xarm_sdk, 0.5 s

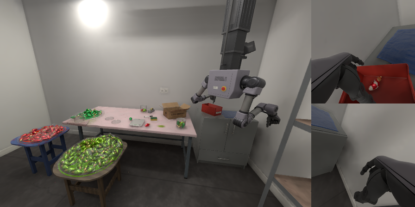R 389 -259 910, 0 0 -100, 100 0 0, 32, tips 15 14 124, 23 78 126, 5 44 74, -11 40 66, -27 38 60. L 408 432 981, 0 0 -100, -79 -62 0, 72, tips 15 12 123, 26 -105 124, 5 -44 75, -11 -40 67, -27 -38 63. Base. Camera -1070 -761 1391, 38 89 -26, 92 -39 2
right.set_servo_cartesian([389.5, -258.7, 910.3, -180.0, 0.0, 90.0])
right.set_gripper_position(280)
right.move_thumb(15.1, 14.3, 124.4)
right.move_index(23.3, 78.3, 125.8)
right.move_middle(5.0, 43.5, 74.4)
right.move_ring(-11.3, 39.9, 66.0)
right.move_little(-27.0, 37.6, 59.8)
left.set_servo_cartesian([407.9, 432.2, 981.1, 179.9, -0.2, -51.8])
left.set_gripper_position(633)
left.move_thumb(14.8, 12.1, 123.0)
left.move_index(25.9, -105.1, 124.4)
left.move_middle(5.0, -43.8, 75.3)
left.move_ring(-11.2, -39.7, 67.2)
left.move_little(-27.0, -37.5, 62.7)
base.move(0.0, 0.0, 0.0)

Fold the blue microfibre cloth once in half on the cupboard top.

right.set_servo_cartesian([406.3, -247.9, 907.1, -179.6, -2.7, 89.5])
right.move_thumb(14.7, 14.3, 124.9)
right.move_index(23.4, 78.5, 125.8)
right.move_middle(5.0, 43.5, 74.5)
right.move_ring(-11.3, 39.9, 66.1)
left.set_servo_cartesian([458.8, 429.4, 984.0, 178.6, 0.4, -57.2])
left.set_gripper_position(466)
left.move_thumb(14.9, -0.4, 124.4)
left.move_index(24.2, -88.1, 125.5)
left.move_middle(5.0, -43.9, 73.8)
left.move_ring(-11.3, -39.4, 66.3)
left.move_little(-27.0, -37.5, 59.7)
